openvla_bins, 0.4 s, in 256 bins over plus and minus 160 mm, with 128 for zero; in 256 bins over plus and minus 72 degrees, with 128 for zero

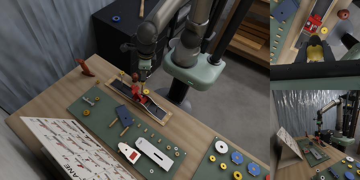R 39 -71 801, -2 57 82, 7 -82 57, 31. Base. Camera 1639, 3 -57 -82

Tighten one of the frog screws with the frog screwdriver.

128 127 126 127 163 178 50 128 128 128
